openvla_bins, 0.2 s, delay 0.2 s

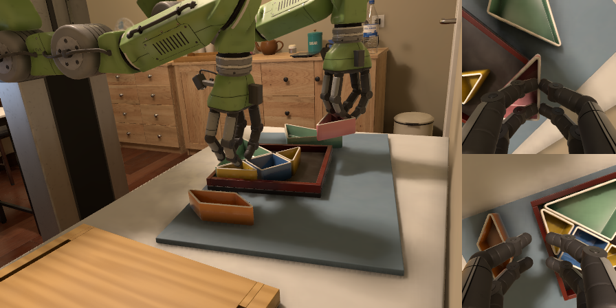R 7 -1 676, 1 90 43, 60 -35 72, 17, tips 18 -16 146, 18 17 146, -18 17 146, -18 -16 147. L 248 -87 796, 8 94 33, 95 -17 25, 0, tips 18 6 146, 18 -7 146, -18 -7 146, -18 6 146. Base. Camera 318, -9 -94 -33

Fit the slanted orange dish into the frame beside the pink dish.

119 139 106 121 112 118 34 128 128 128 128 128 128 128 128 128 128 128 128 107 142 98 131 165 141 0 128 128 128 128 128 128 128 128 128 128 128 128 128 128 128
